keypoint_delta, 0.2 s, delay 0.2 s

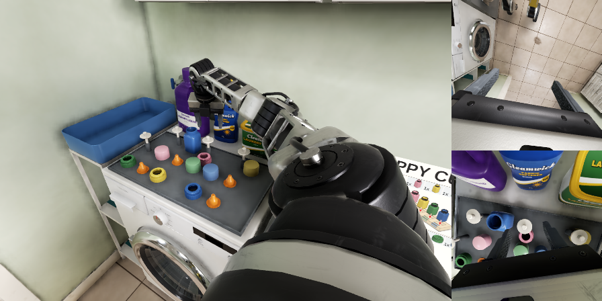R -57 364 701, 4 95 32, 99 0 -13, 65. L -365 64 -60, 0 100 0, -45 0 -89, 110. Base. Head -63 34. Camera 514, 0 57 83, 100 0 0

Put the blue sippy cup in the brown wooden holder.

R496507501499499501499499501 L500500500 B500500500
